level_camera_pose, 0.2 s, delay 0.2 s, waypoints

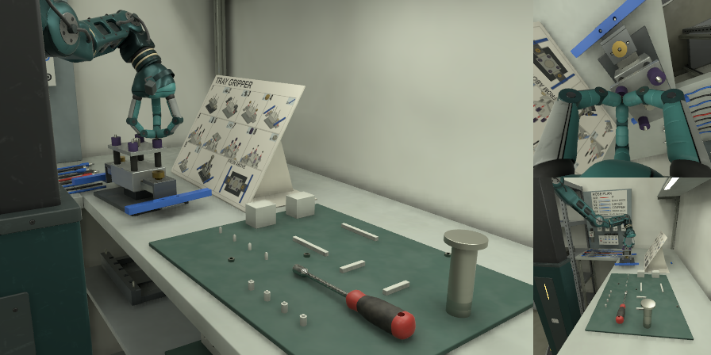R -244 211 1139, -1 100 1, -93 -1 37, 5, tips 0 -11 135, 9 5 136, -9 5 136. Base. Camera 361, 0 26 97, 100 0 0
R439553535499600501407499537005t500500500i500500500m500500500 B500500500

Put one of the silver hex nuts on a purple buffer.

R439553535500600500453500588000t500504498i495495496m505495496 B501500500
